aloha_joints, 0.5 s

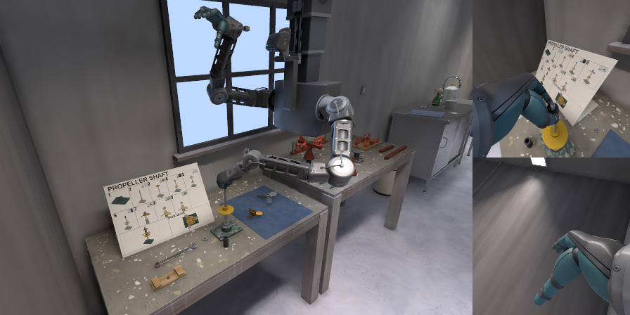R joints 97 12 -34 92 35 -76 37, 566 4 936, 70 42 -57, 56 18 81, 96, tips 15 -12 123, 21 106 124, 4 106 125, -13 107 122. L joints 45 33 -62 103 50 -50 48, 525 -17 268, -16 -46 -87, -94 34 -2, 10, tips 15 -30 124, 15 -63 125, 7 -45 63, -10 -43 56. Torso joints 488. Base. Camera 1126 895 851, -55 -74 -37, -79 61 -3
[0.780, 0.582, -1.076, 1.789, 0.867, -0.878, 0.845, 0.10, 0.015, -0.030, 0.124, 0.015, -0.063, 0.125, 0.007, -0.045, 0.063, -0.010, -0.043, 0.056, 1.693, 0.201, -0.586, 1.603, 0.606, -1.324, 0.649, 1.00, 0.015, -0.012, 0.123, 0.021, 0.106, 0.124, 0.004, 0.106, 0.125, -0.013, 0.107, 0.122, 0.488, 0.000, 0.000, 0.000]

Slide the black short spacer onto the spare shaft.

[0.684, 0.536, -1.118, 1.638, 0.815, -0.720, 0.766, 0.00, 0.016, -0.043, 0.120, 0.017, -0.049, 0.121, 0.007, -0.045, 0.063, -0.010, -0.043, 0.056, 1.693, 0.201, -0.586, 1.603, 0.606, -1.324, 0.649, 1.00, 0.015, -0.012, 0.123, 0.021, 0.106, 0.124, 0.004, 0.106, 0.125, -0.013, 0.107, 0.122, 0.488, 0.000, 0.000, 0.000]
